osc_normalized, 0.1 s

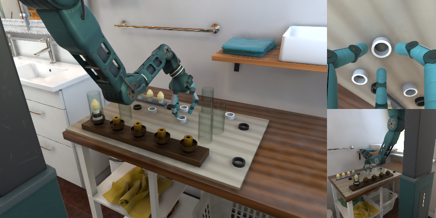R 551 -29 61, 0 0 -100, -44 90 0, 49, tips 0 -33 152, 28 16 152, -28 16 152. Base. Camera -256 -492 528, 74 51 -44, 55 -84 -4

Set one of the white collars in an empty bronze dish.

[0.001, 0.001, -0.029, 0.000, 0.000, 0.000, 0.34, 0.000, 0.000, 0.000, 0.000, 0.000, 0.000, 0.000, 0.000, 0.000, 0.000, 0.000, 0.000]
